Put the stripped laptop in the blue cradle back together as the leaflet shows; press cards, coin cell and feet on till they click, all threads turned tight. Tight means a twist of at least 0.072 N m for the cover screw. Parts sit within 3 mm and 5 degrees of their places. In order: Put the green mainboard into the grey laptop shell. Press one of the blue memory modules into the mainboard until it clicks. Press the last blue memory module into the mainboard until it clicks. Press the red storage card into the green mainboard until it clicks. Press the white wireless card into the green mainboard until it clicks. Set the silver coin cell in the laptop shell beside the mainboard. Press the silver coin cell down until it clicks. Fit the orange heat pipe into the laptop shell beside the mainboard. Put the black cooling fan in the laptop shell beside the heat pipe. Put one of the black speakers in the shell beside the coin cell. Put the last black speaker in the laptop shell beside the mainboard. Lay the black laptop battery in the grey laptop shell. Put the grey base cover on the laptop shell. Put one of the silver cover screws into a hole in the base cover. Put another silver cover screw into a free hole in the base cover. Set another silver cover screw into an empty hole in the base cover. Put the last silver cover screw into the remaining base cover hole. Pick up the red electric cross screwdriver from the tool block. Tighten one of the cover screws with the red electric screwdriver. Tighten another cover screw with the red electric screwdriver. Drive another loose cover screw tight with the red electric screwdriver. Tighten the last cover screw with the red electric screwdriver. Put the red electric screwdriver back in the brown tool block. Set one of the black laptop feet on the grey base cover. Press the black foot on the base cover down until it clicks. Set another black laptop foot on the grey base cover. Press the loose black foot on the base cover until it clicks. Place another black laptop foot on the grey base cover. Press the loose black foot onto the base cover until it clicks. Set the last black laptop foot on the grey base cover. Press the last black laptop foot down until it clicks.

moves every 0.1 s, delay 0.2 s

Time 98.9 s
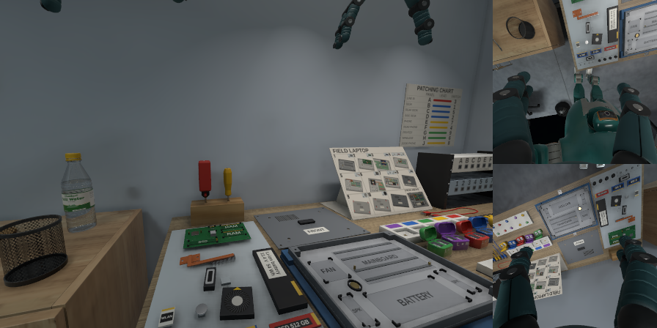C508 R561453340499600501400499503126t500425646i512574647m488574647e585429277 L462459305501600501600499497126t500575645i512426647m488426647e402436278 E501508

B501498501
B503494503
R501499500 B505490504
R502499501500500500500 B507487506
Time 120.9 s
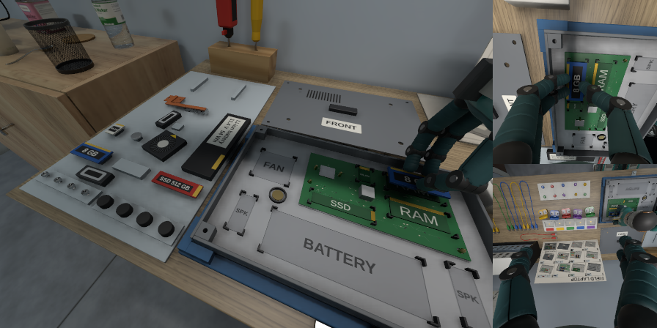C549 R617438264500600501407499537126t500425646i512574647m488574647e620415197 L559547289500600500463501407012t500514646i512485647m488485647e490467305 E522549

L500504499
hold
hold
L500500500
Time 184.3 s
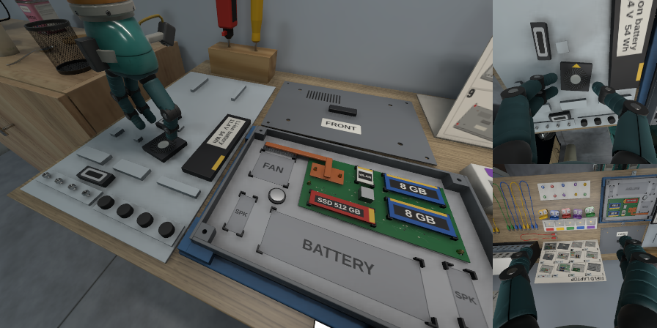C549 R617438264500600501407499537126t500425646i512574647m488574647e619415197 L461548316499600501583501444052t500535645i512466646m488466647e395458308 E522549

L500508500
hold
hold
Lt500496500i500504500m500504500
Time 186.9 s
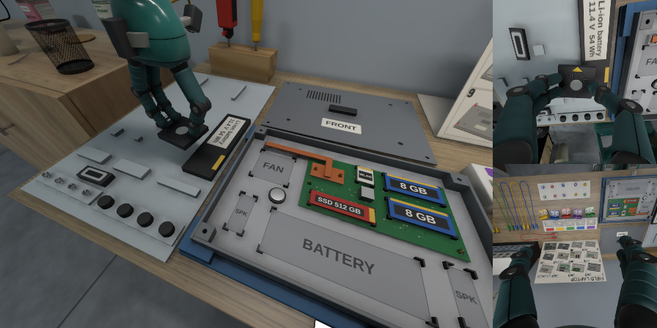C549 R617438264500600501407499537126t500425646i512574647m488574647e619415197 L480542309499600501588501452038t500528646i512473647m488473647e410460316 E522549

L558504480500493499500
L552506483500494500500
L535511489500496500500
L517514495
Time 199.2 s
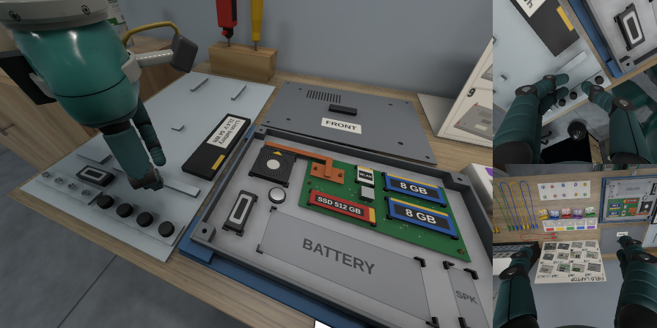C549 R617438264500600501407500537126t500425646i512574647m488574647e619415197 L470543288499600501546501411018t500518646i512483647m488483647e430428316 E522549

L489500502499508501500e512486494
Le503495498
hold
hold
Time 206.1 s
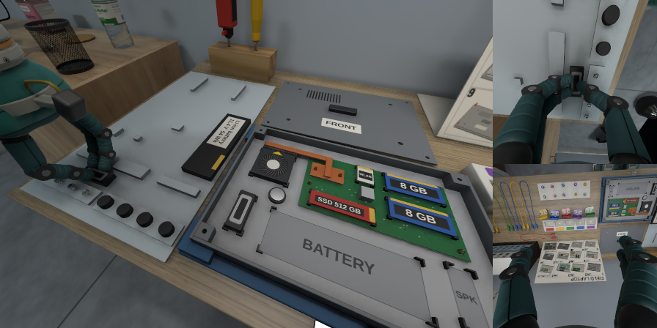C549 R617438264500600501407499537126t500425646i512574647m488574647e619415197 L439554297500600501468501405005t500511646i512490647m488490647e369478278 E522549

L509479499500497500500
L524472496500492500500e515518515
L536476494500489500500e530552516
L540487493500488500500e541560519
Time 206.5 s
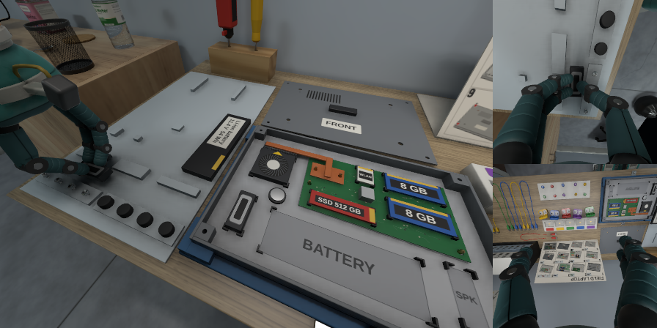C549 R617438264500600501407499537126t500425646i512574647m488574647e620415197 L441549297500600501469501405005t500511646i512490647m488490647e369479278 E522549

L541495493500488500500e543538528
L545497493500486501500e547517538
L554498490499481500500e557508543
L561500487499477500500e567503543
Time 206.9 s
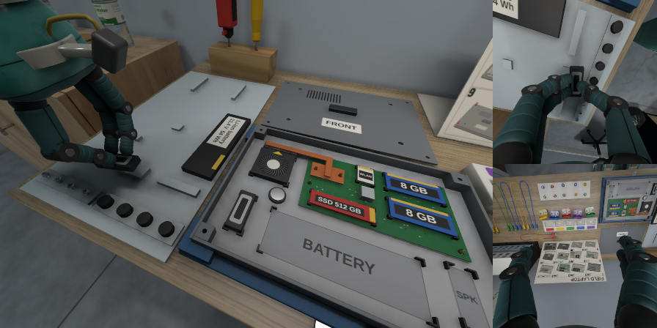C549 R617438264500600501407500537126t500425646i512574647m488574647e620415197 L457541294500600501487501401005t500511646i512490647m488490647e384498287 E522549

L563500484499474500500e572498539
L562499481500472500500e573492533
L561499477500472500500e574487526
L560499475500472499500e573481519
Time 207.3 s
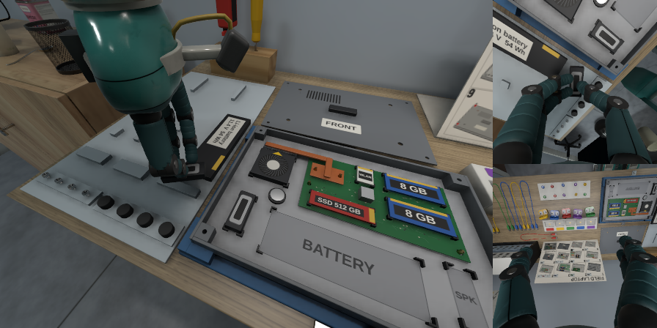C549 R617438264500600501407500537126t500425646i512574647m488574647e619415197 L486541288499600500524501403005t500511646i512490647m488490647e421499309 E522549

L559500474499472499500e572480511
L559500473499472500500e570482502
L559500473500473500500e567491490
L559499473500475499500e562501480
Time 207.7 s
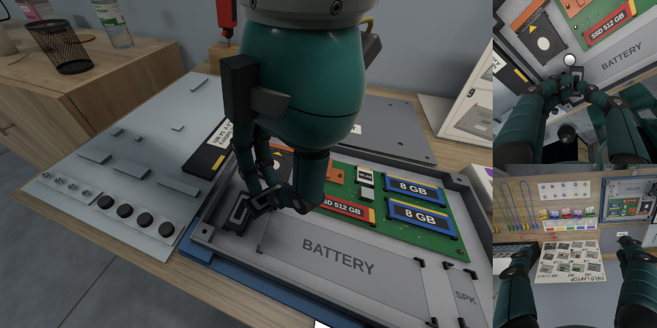C549 R617438264500600501407500537126t500425646i512574647m488574647e619415197 L509541278499600500557501418005t500511646i512490647m488490647e446493314 E522549

L559500472500477499500
L558501473500479499500
L554503475500483499500
L544508479500488499500
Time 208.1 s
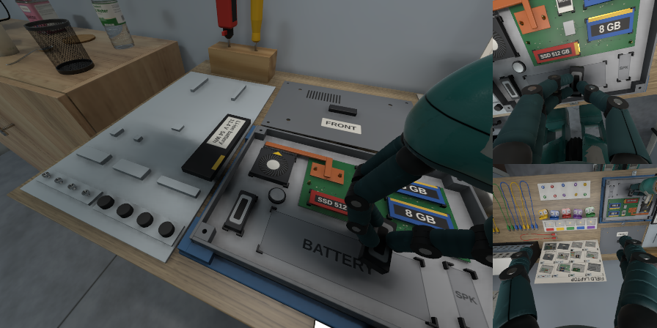C549 R617438264500600501407500537126t500425646i512574647m488574647e619415197 L539541265499600500586501449005t500511646i512490647m488490647e480491303 E522549

L527513488500493498500
L512513495500497498500
L503507499500499499500
hold
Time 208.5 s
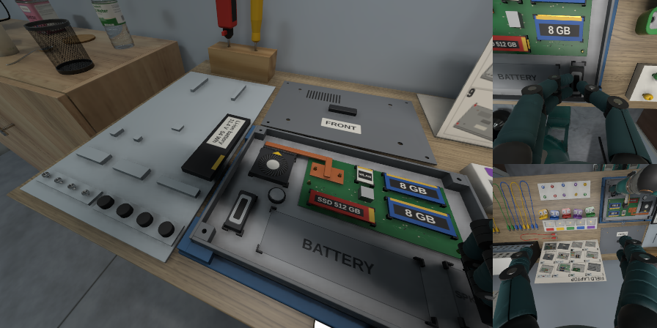C549 R617438264500600501407499537126t500425646i512574647m488574647e619415197 L555546258500600500593500463005t500511646i512490647m488490647e491492294 E522549

L500500500
hold
hold
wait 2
L498504500500501500500
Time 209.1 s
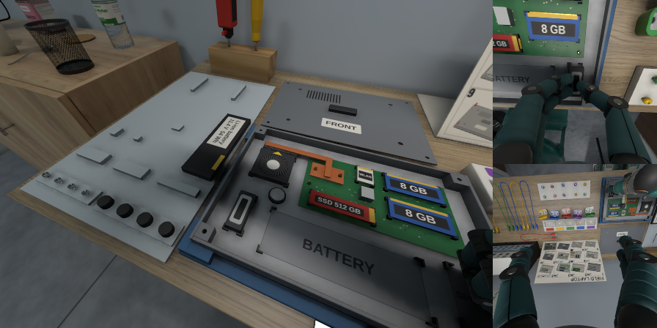C549 R617438264500600501407499537126t500425646i512574647m488574647e619415197 L555547257500600500593500463005t500511646i512490647m488490647e491493294 E522549

L497508501501502501500
L498508501
L499505500
L500503500
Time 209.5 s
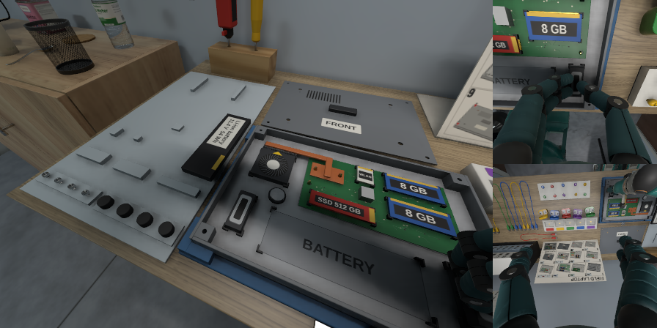C549 R617438264500600501407499537126t500425646i512574647m488574647e619415197 L554549258499600501592501462005t500511646i512490647m488490647e490493294 E522549

hold
hold
L500500500m500510496
L500499500t500492496i500506497m500507497
Lt500499499i500500499m500501499
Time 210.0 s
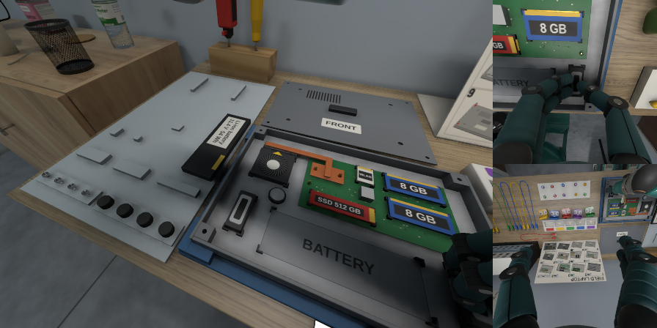C549 R617438264500600501407499537126t500425646i512574647m488574647e619415197 L554550258499600501592501462005t500511646i512490647m488490647e490494294 E522549

Lt500503500i500497500m500496500
Lt500504500i500496500
Lt500504500m500496500
hold
hold
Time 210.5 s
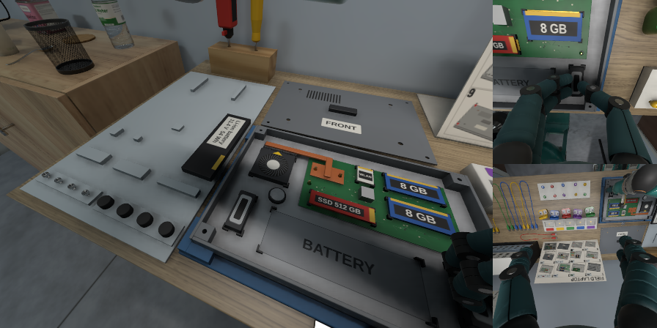C549 R617438264500600501407499537126t500425646i512574647m488574647e619415197 L554550258499600501592501462010t500514646i512487647m488487647e490494294 E522549

L495491504
L489483510t500504500i500496500m500496500
L475485523t500512500i500488500m500488500
L461491534t500517500i500483500m500483500e459501529
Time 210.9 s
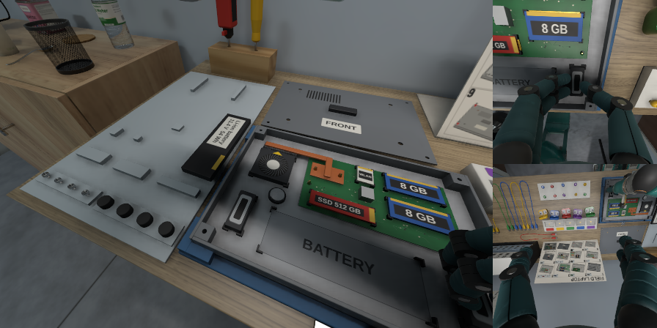C549 R617438264500600501407499537126t500425646i512574647m488574647e619415197 L554548258499600501592501462013t500516646i512486647m488486647e490493295 E522549

L453496542m500485500e448503531
L451499544i500491500
L451501544
L451500543
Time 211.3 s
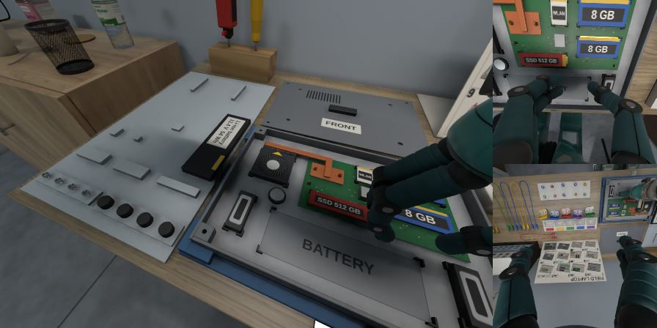C549 R617438264500600501407499537126t500425646i512574647m488574647e619415197 L539543272500600501592500462041t500530646i512472647m488472647e474492306 E522549

L451500544
L451500544
L451501544
L451501544
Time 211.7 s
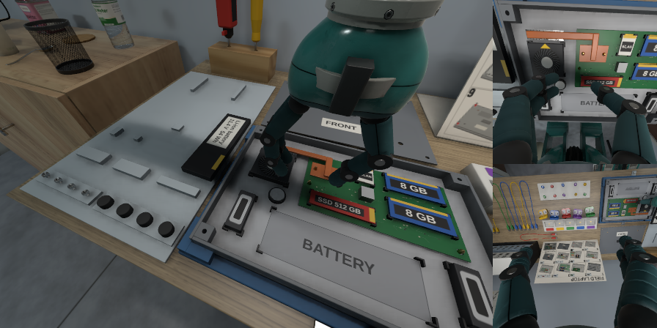C549 R617438264500600501407499537126t500425646i512574647m488574647e619415197 L514543293500600501592500462048t500533646i512468647m488468647e440488317 E522549

L454502542
L459504537
L471508526
L484510514500500500500
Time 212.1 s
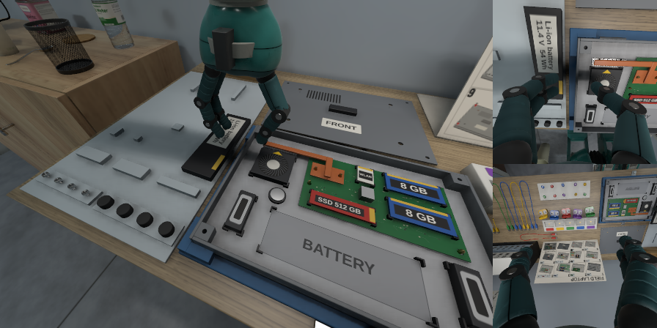C549 R617438264500600501407499537126t500425646i512574647m488574647e620415197 L493544312500600501592501462048t500533646i512468647m488468647e417482315 E522549

L494507506
hold
L500500500
hold
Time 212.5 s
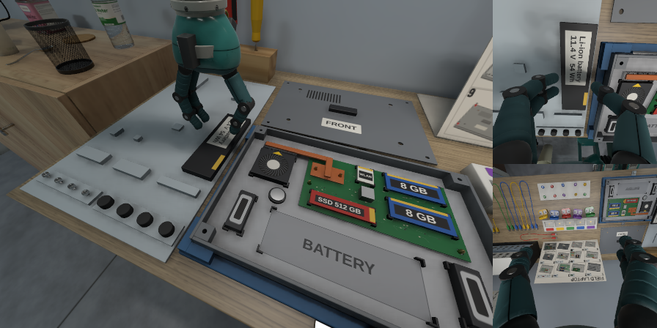C549 R617438264500600501407499537126t500425646i512574647m488574647e619415197 L487547317500600501592501462048t500533646i512468647m488468647e413482314 E522549

hold
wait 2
L500507500
L500514500
L499516500
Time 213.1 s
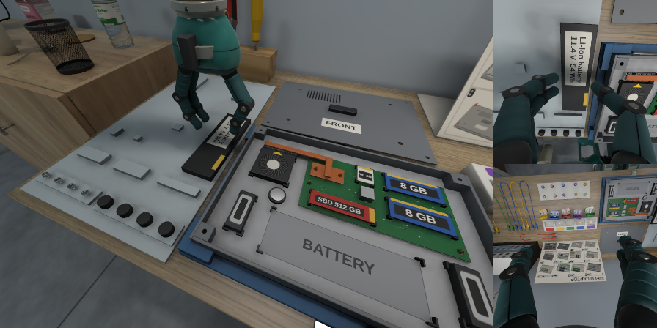C549 R617438264500600501407499537126t500425646i512574647m488574647e619415197 L487548317500600501592501462048t500533646i512468647m488468647e413482314 E522549

L500513500
L500507500
hold
hold
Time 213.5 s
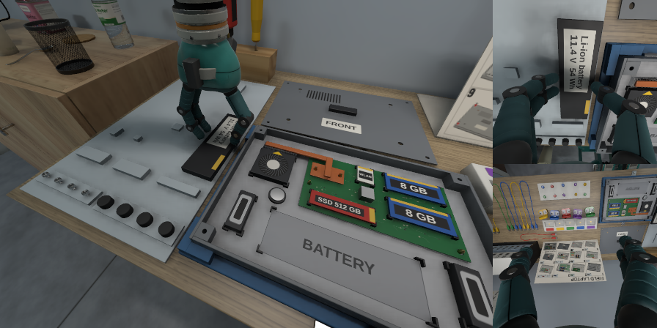C549 R617438264500600501407499537126t500425646i512574647m488574647e619415197 L487553317499600501592501461048t500533646i512468647m488468647e413485313 E522549

Lt500495500i500505500m500505500
L500501500
Lt500495500i500505500m500506500
Lt500495500i500505500m500506500
Lt500495500i500505500m500506500
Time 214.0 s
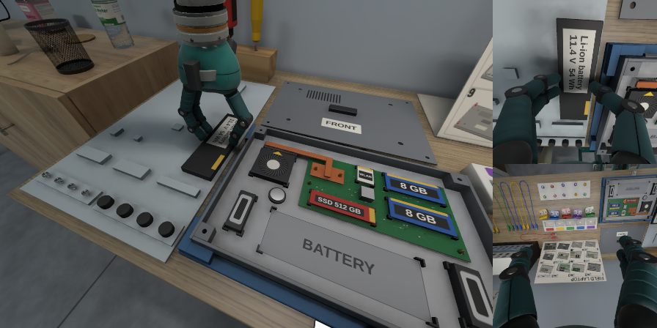C549 R617438264500600501407499537126t500425646i512574647m488574647e619415197 L486553317500600501592501462041t500529646i512472647m488471647e413485313 E522549

Lt500495500i500505500m500506500
Lt500499500i500505500m500506500
Li500501500m500506500
Lt500493498i500504499m500505499
Lt500485495i500510496m500511496
Lt500477492i500516495m500517494
Lt500475491i500518494m500518494
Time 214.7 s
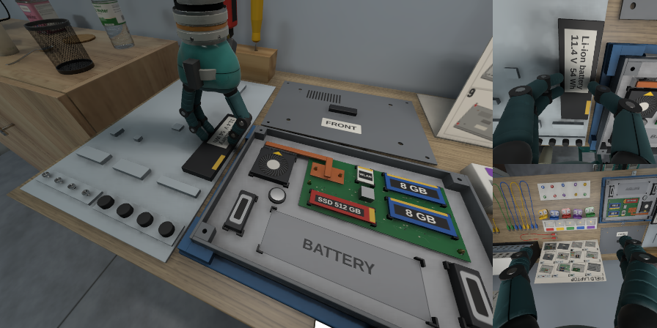C549 R617438264500600501407499537126t500425646i512574647m488574647e619415197 L486553317499600501592501462036t500528646i512475647m488475647e413485313 E522549

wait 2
L500494500
L501485498499498500500
L508475491500491500500
L516471480500482500500
L523478471500475500500
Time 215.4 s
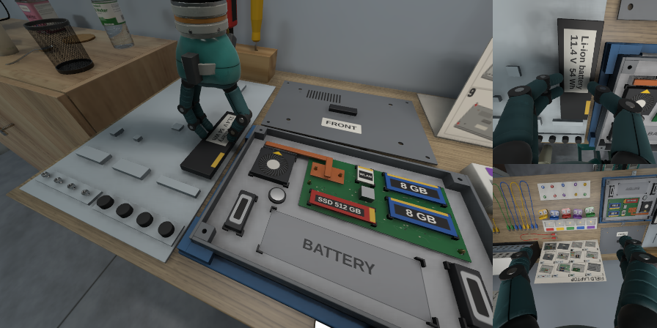C549 R617438264500600501407499537126t500425646i512574647m488574647e620415197 L487549317499600500593501465036t500528646i512474647m488474647e414483314 E522549

L526488465500470500500
L526495464500468500500
L525498467500468500500
L524500468500468500500
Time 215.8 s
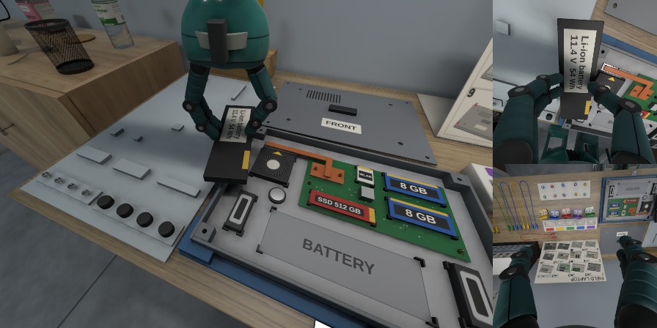C549 R617438264500600501407499537126t500425646i512574647m488574647e619415197 L497541303499600500600501503036t500528646i512474647m488474647e426487316 E522549

L523500468500468500500e534508499
L523500468499468500500e535503499
L524499468500468500500e537499499
L525500466500468501500e540496498
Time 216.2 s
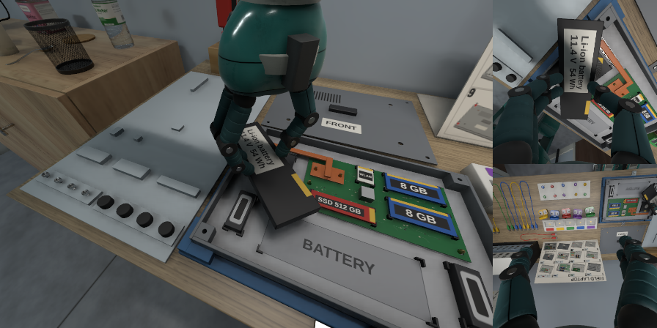C549 R617438264500600501407499537126t500425646i512574647m488574647e619415197 L506541291499600501590500544036t500528646i512474647m488474647e437492315 E522549

L526500465500468500500e542497495
L527504463499471500500e541505489
L525508465499475500500e540503488
L517510477500484500500e526501492
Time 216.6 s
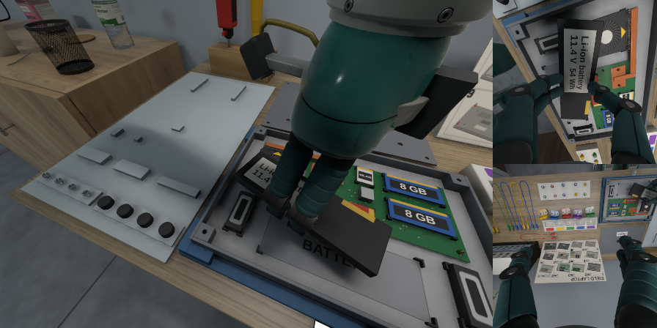C549 R617438264500600501407499537126t500425646i512574647m488574647e619415197 L519542274499600501555500583036t500528646i512474647m488474647e459492312 E522549

L508512489500492500500e511504494
L503508496
hold
hold
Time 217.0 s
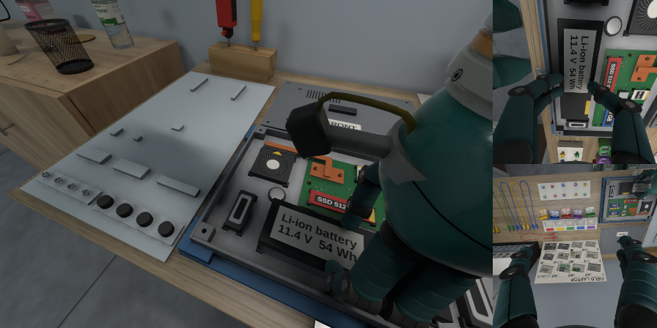C549 R617438264500600501407499537126t500425646i512574647m488574647e619415197 L525546266499600500537500593036t500528646i512474647m488474647e466493310 E522549

hold
hold
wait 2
L500503501501500499500
L499506501
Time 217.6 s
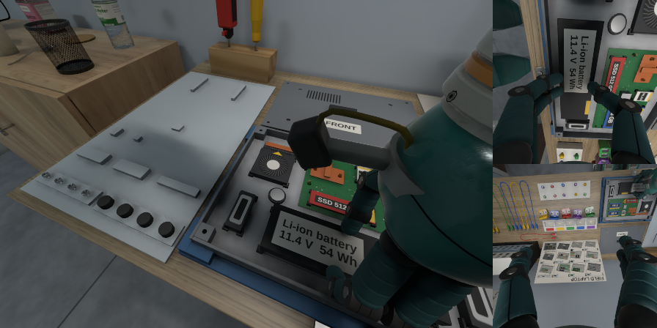C549 R617438264500600501407499537126t500425646i512574647m488574647e619415197 L526547266499600500537501593036t500528646i512474647m488474647e466494309 E522549

L499505501
L500503500500500499500
hold
L500500500
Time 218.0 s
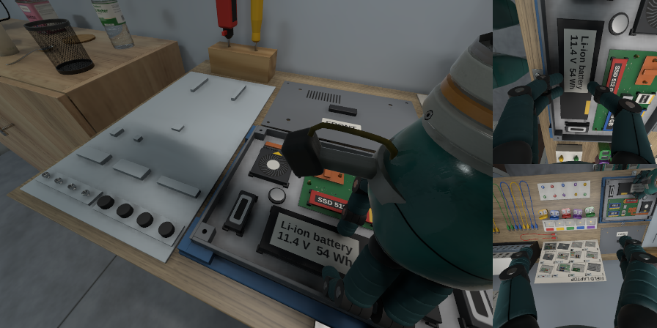C549 R617438264500600501407499537126t500425646i512574647m488574647e619415197 L525549266500600501537499593036t500528646i512474647m488474647e465494309 E522549

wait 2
Lt500478492i500516495m500517495
Lt500487496i500509497m500509497
Lt500498499i500500499m500500499
Lt500503500i500497500m500497500
Li500496500m500496500
L500499500
Li500498500m500498500
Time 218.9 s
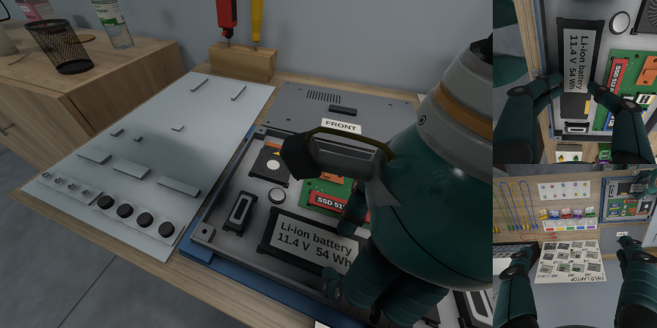C549 R617438264500600501407499537126t500425646i512574647m488574647e619415197 L525549266500600501537499593037t500528646i512474646m488474647e465495309 E522549

hold
L500499500
L500492500
L500485500
L500484500
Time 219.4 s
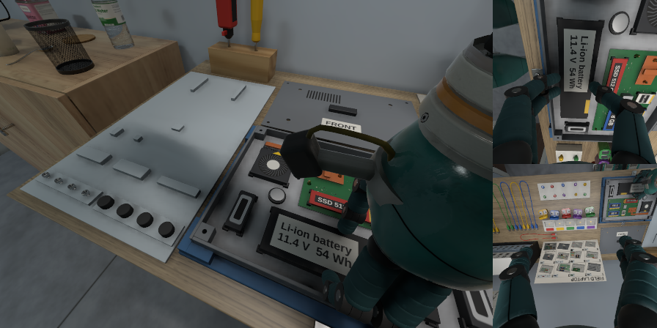C549 R617438264500600501407499537126t500425646i512574647m488574647e619415197 L525549266500600501537499593043t500530646i512471647m488471647e465495309 E522549

L500486500
L500492500
L500497500
L500500500
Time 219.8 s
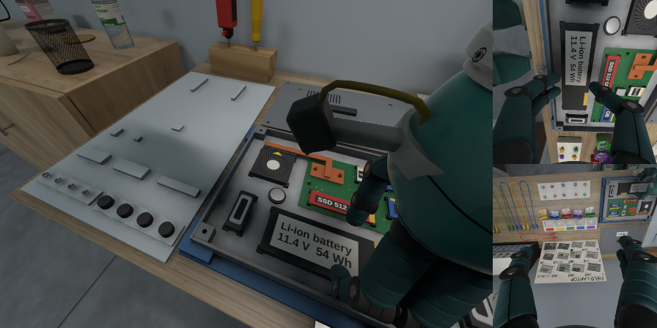C549 R617438264500600501407499537126t500425646i512574647m488574647e619415197 L526543266501600501537499593043t500530646i512471647m488471647e466492310 E522549

hold
B501500500
B510498500
B523495500
B534493501
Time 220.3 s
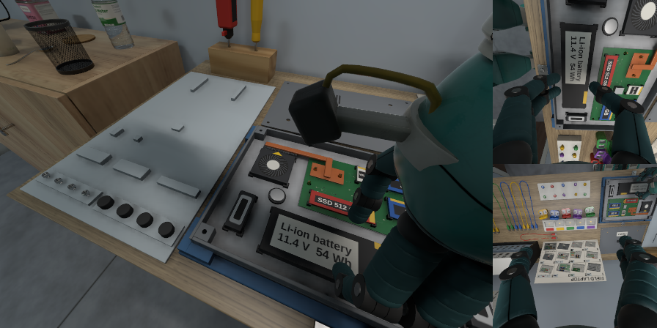C548 R617438263500600501407500537126t500425646i512574647m488574647e620415198 L526542266501600501537499593043t500530646i512471647m488471647e467492311 E522549

B535494501
B525496501
hold
L497498495501500500500
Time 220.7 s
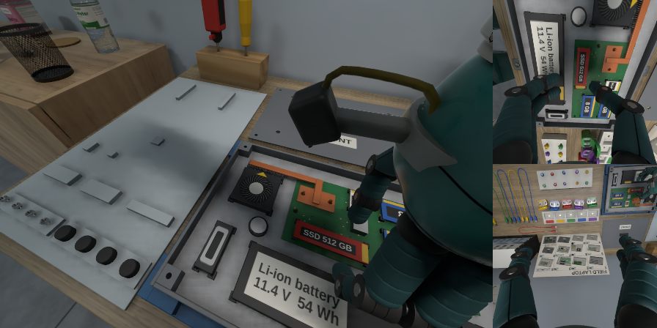C549 R617438264499600500407499537126t500425646i512574647m488574647e619415196 L525542266500600500537500593043t500530646i512470647m488471647e466491309 E522549

hold
hold
hold
hold
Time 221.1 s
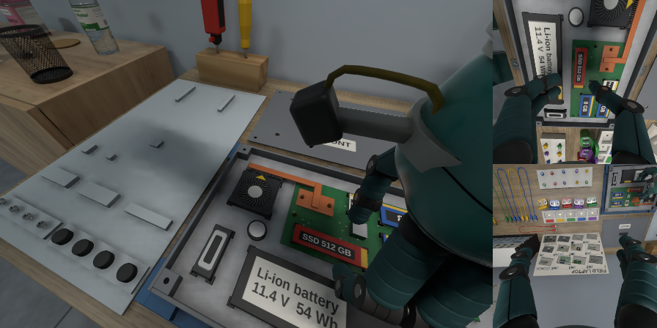C549 R617438263500600501407499537126t500425646i512574647m488574647e620415197 L525542266500600501537499593043t500530646i512470647m488471647e467491310 E522549

hold
hold
hold
hold
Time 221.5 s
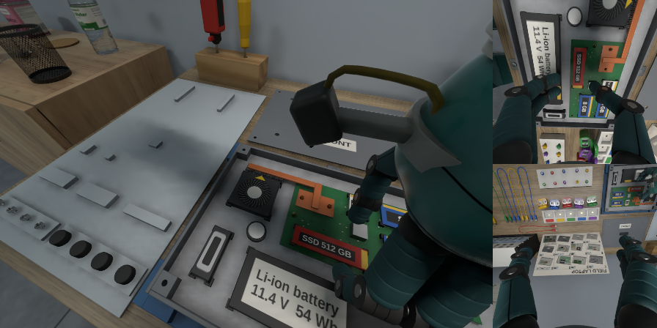C549 R617438264500600501407499537126t500425646i512574647m488574647e620415197 L525542266500600501537499593043t500530646i512470647m488471647e467491310 E522549

hold
hold
L503500509t500495500i500504500m500505500
L507501521t500488500i500512500m500512500
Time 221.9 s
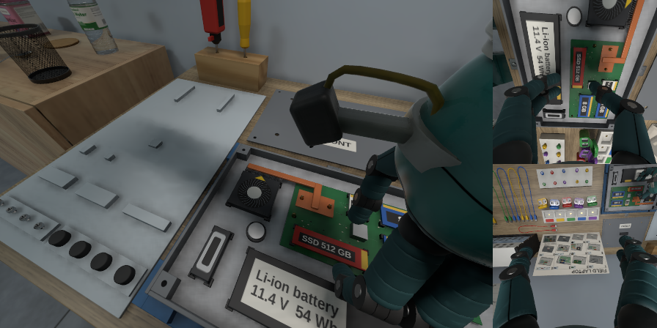C549 R617438264500600501407499537126t500425646i512574647m488574647e619415197 L525542266500600501537499593043t500530646i512470647m488471647e467491310 E522549

L512501535i500512500
L515501546t500487496i500509498m500510497
L518501553t500497500i500503500m500503500
L519502557500499500500t500488496i500509497m500510497
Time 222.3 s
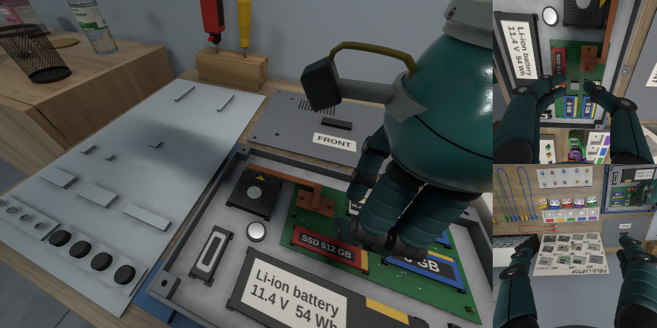C549 R617438264500600501407499537126t500425646i512574647m488574647e619415197 L530542280500600501537499593020t500519645i512481646m488482647e464488313 E522549

L520501558t500477489i500519493m500519493
L519501558t500496499i500504499m500504499
L520501557t500510504i500494503m500493503
L520502556m500489504
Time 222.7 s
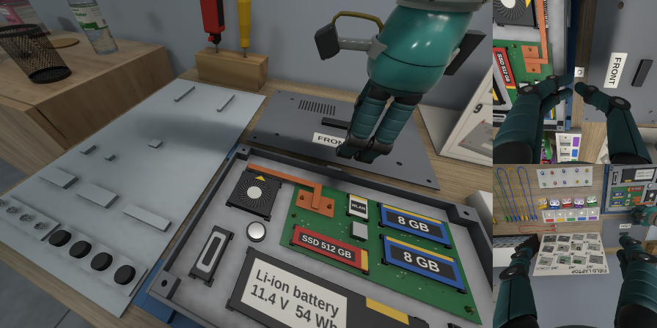C549 R617438264500600501407499537126t500425646i512574647m488574647e619415197 L538543305499600500536500593000t500503639i512493642m488494642e465483314 E522549

L518504552501499500500
L515506546
L511509531i500499500
L506511516
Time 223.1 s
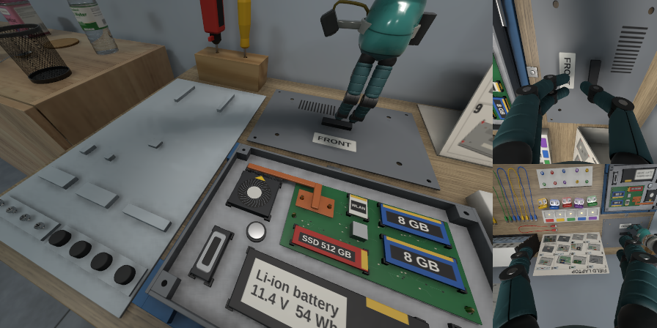C549 R617438264500600501407499537126t500425646i512574647m488574647e619415197 L545544326499600500535501594016t500517645i512484647m488484646e471480312 E522549

L502507505
L501502501
hold
hold
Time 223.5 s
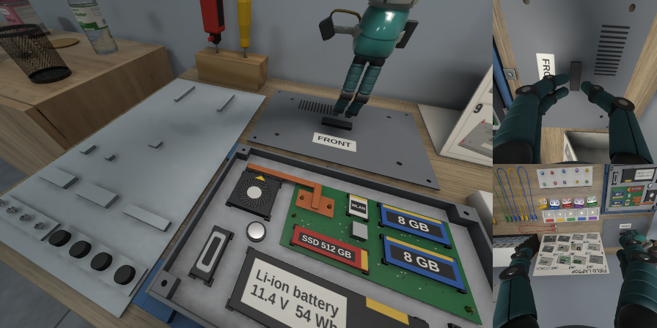C549 R617438264500600501407499537126t500425646i512574647m488574647e619415197 L547547332499600500535500594018t500518646i512483647m488483646e477480310 E522549

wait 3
L500508500
L500515499
L500517499
L500513500
